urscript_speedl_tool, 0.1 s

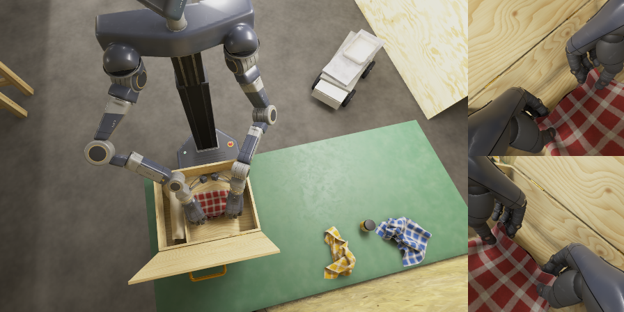R -147 1180 202, 15 99 -1, 42 -7 -91, 6, tips 15 37 124, 21 58 125, 4 59 125, -13 59 121, -28 59 109. L -29 1178 223, -13 99 -6, 9 7 99, 7, tips 16 -37 124, 21 -59 126, 4 -59 125, -12 -59 122, -28 -60 109. Base. Camera 2060, 0 92 39, 100 0 0

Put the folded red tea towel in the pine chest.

speedl(in_tool([-0.001, 0.009, 0.000, -0.15, -0.02, -0.02]), a=5) # right
rq_move(208) # right
set_thumb([0.000, 0.000, 0.000]) # right
set_index([0.000, 0.009, 0.000]) # right
set_middle([0.000, 0.000, 0.000]) # right
set_ring([0.000, 0.021, 0.000]) # right
set_little([0.000, 0.022, 0.000]) # right
speedl(in_tool([-0.002, -0.013, -0.003, 0.15, -0.05, 0.02]), a=5) # left
rq_move(210) # left
set_thumb([-0.002, 0.013, -0.001]) # left
set_index([0.000, -0.022, 0.000]) # left
set_middle([0.004, -0.011, -0.001]) # left
set_ring([0.000, -0.012, 0.000]) # left
set_little([0.000, -0.021, 0.000]) # left
set_base([0.000, 0.000, 0.00])
